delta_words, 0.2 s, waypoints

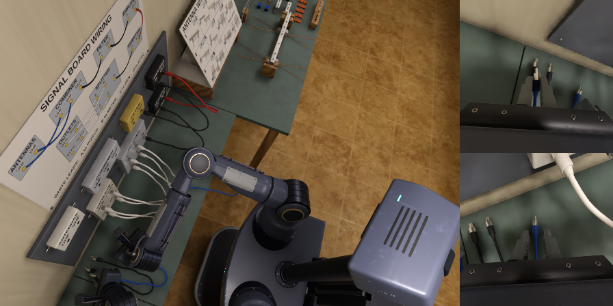R -204 1131 149, -46 82 34, 59 0 81, 24. L -267 1121 26, -51 78 36, 19 -31 93, 12. Base. Camera 1985, 14 91 40, 99 -15 0

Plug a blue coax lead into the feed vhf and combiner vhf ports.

R right 0 tipaway 0 L right 0 tipaway 0 close 12 B500500500
